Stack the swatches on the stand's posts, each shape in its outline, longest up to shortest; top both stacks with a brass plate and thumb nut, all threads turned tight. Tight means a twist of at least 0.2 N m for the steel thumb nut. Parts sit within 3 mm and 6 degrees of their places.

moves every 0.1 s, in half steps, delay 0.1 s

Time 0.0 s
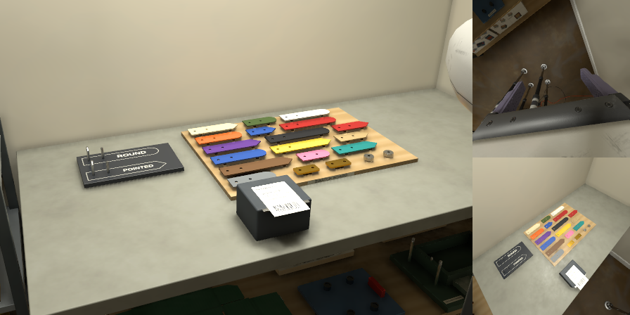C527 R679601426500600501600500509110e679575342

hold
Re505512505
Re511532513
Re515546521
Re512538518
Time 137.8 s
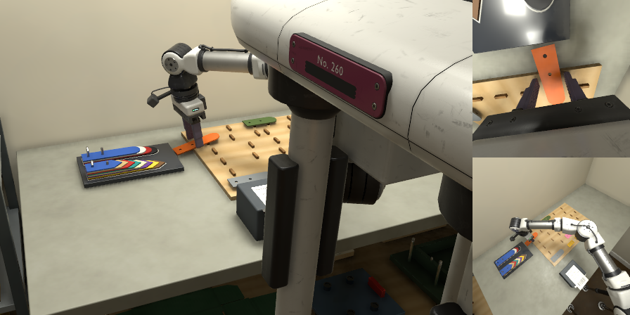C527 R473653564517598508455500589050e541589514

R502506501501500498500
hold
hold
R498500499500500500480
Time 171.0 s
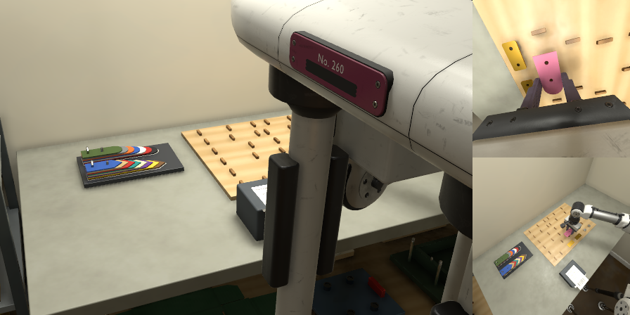C527 R544642546500600500463500593039e609587485

R393498497e441492556
R389500496e434492556
R389502496e431494553
R389500496
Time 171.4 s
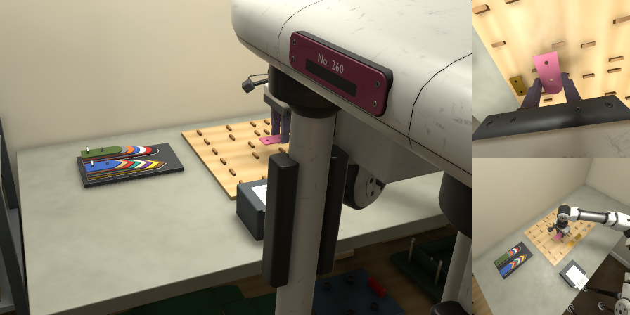C527 R522641545500600500463500593039e595585496

R389500496
R389500496e416500547
R389500496e413496542
R391500496e411496537
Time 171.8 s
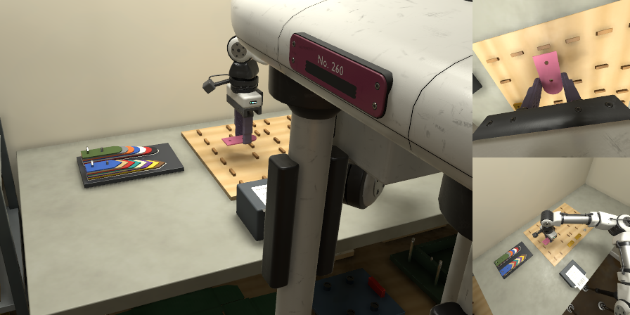C527 R499642545500600500463500593039e578585506

R391500496e408500532
R390500498500502500500e401500528
R388500498e400500522
R389500496e398502517
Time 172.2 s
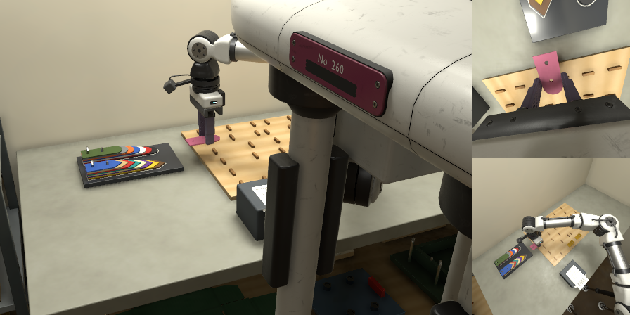C527 R476642544500600499464501593039e557585512

R389500496e397506511
R391500496e395502504
R390502498e393504497
R388500498e389504490
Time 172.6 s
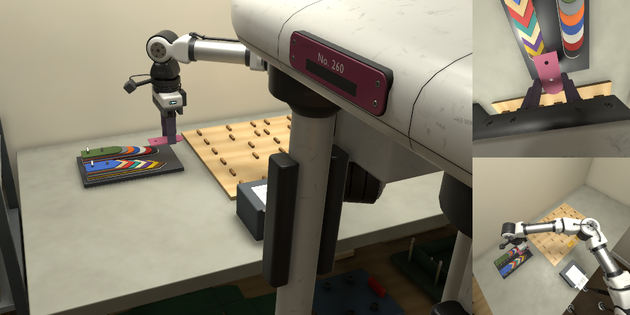C527 R453642543500600499464501593039e535586513

R389500496502500501500e386508483
R391500496e385506474
R397500498e387508466
R411502498e403506462
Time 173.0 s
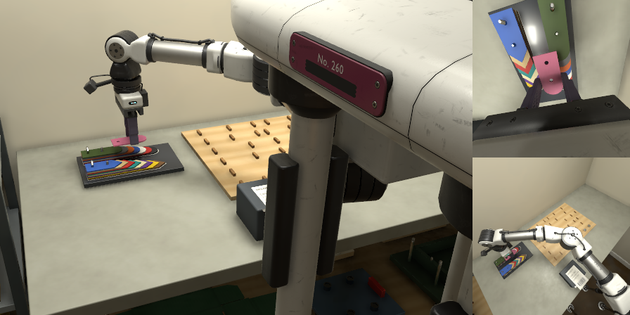C527 R430642542501600499464501593039e511587508

R430504499
R454506502
R473508501
R489506501
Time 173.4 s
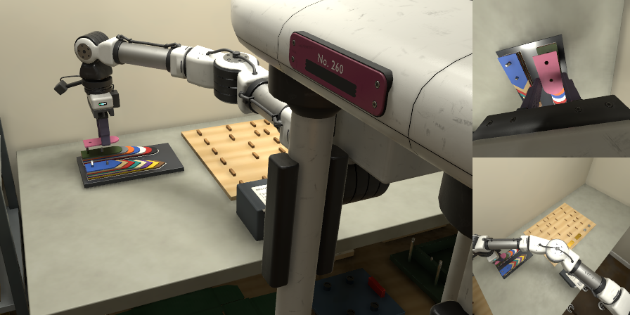C527 R417643542500600500464501593039e498589502

hold
R500500500
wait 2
R500504500
R498510499
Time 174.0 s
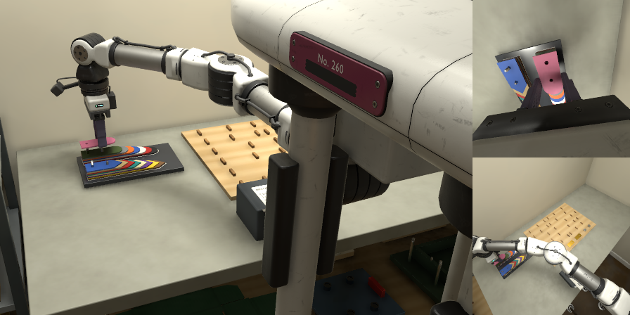C527 R416643542500600500464500593039e497589502

R498512499
R500512500
R500512500
R500512500
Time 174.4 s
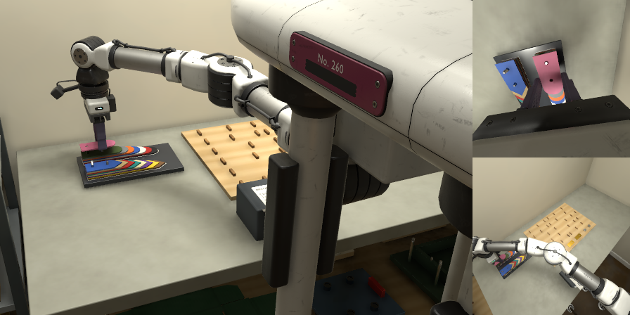C527 R416646542500600500464500593039e497591502

R500510500
R500510500
R500514500
R500512500500500500511
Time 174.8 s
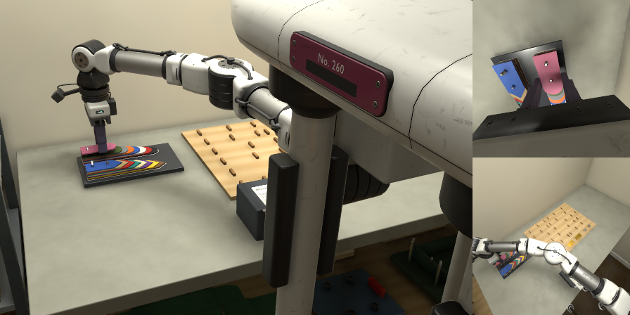C527 R416648542500600500464500593039e497592502

R500508500
hold
hold
hold
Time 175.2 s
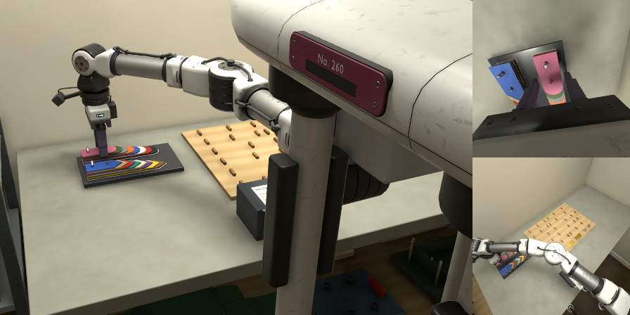C527 R416649542500600500464500593050e497593502

hold
R500486500
R506474500500500500492
R525464499
R551464498e562472530
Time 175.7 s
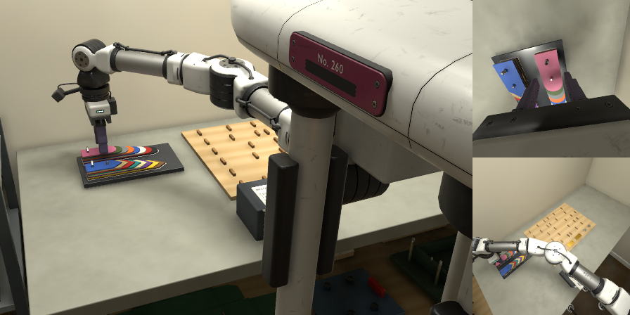C527 R418645541500600500464500593049e500590503

R582474498e601472541
R604490494
R614500495
R614502493e624492524
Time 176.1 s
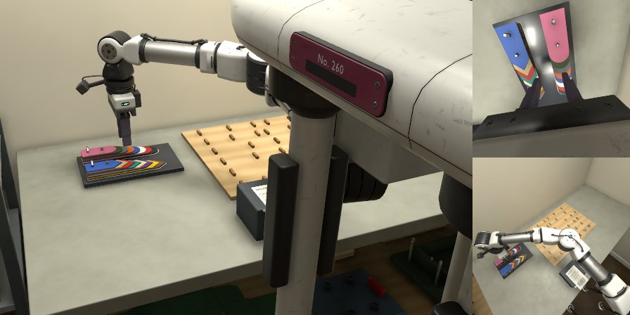C527 R437641541500600501464499593042e523587512

R614500493
R616500493
R614500495
R614500495e610496492
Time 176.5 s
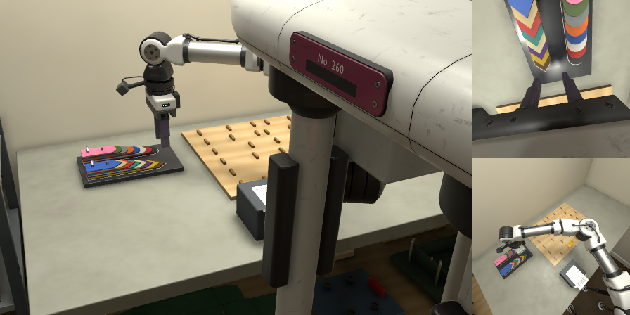C527 R461642540500600501464499593042e548586513

R614500493e608494485
R616500493e606492478
R614500495e606498471
R614500495e603498465
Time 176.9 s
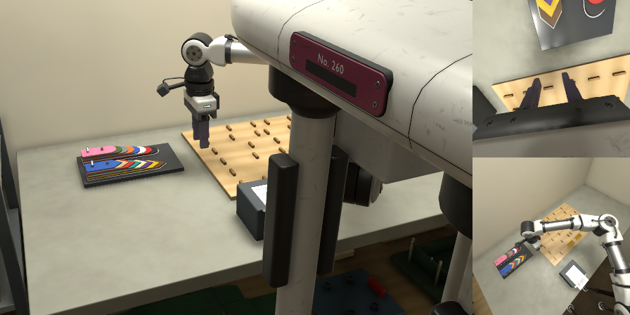C527 R484641538500600501464499593042e570585509

R614500495e601504460
R614500495e596504454
R614500495e594502447
R614500495498498499500e589500442
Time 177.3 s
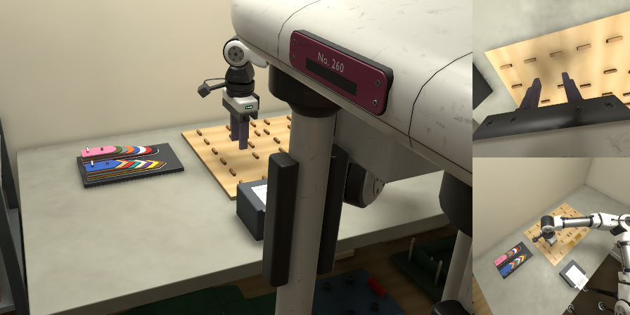C527 R508642537500600501464499593042e591585500

R614500495e584502438
R612500494e579504435
R612500494e576506430
R612500494e568506430
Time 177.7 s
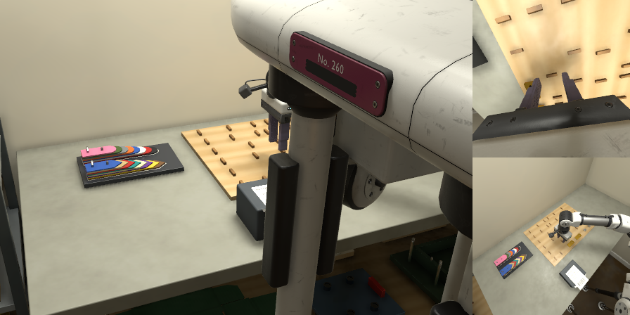C527 R532642536500600500463500593042e607586486

R612500494e562504428
R612502494e555508428
R605506494500500500500e549510431
R593512495e538508440
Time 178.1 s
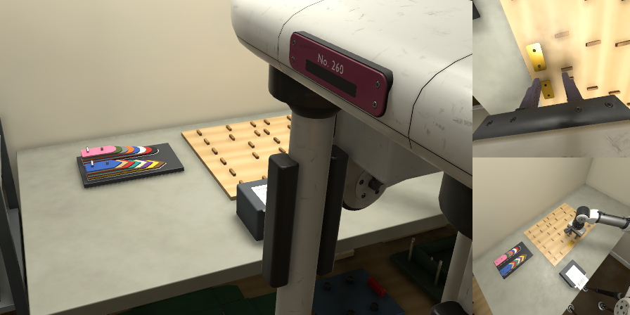C527 R555642535500600500463500593042e619588471

R561518496
R532520498
R510514501
hold
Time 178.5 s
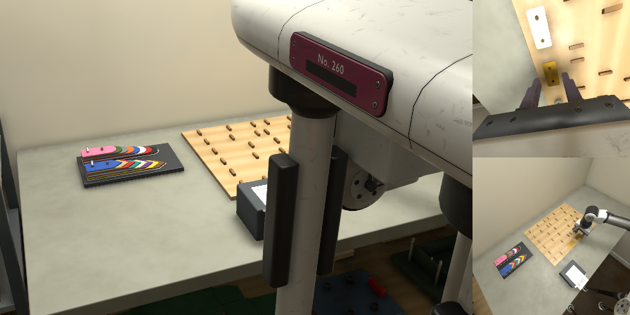C527 R563645534500600500463500593042e622590466

hold
hold
R502512501
R504524501
R504530499
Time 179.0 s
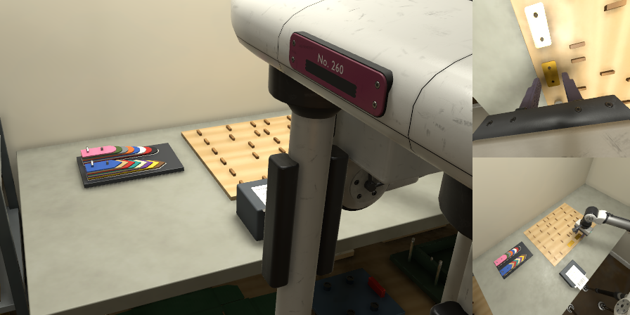C527 R564648534500600500463500593042e623591466

R502530501
R500524500
R500514500
hold
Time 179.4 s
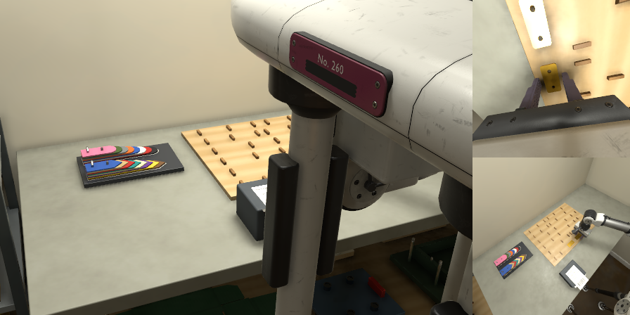C527 R564653534500600500463500593042e623594465

hold
R500500500500500500478
hold
hold
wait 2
